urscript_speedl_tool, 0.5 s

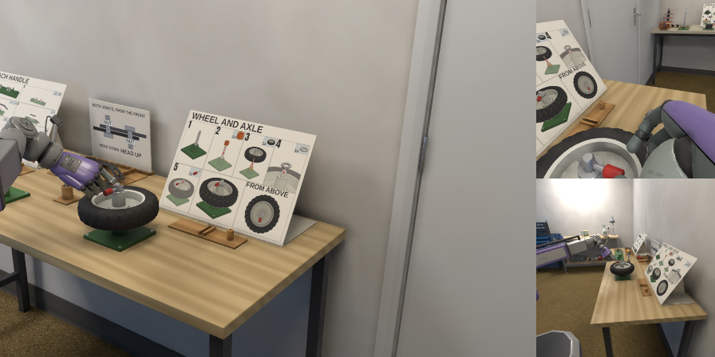R -379 521 1315, 29 76 58, 89 0 -46, 9, tips 17 26 105, 18 68 105, 7 33 76, -8 29 69, -18 31 60. Base. Camera 1473, 1 34 94, 100 -4 0

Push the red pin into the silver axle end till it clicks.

speedl(in_tool([0.018, -0.007, -0.120, 0.00, 0.00, 0.00]), a=5)
rq_move(204)
set_thumb([-0.002, -0.004, -0.001])
set_index([-0.003, 0.005, -0.001])
set_middle([0.000, 0.006, 0.011])
set_ring([0.000, 0.003, 0.009])
set_little([-0.001, 0.002, 0.016])
set_base([0.000, 0.000, 0.000])
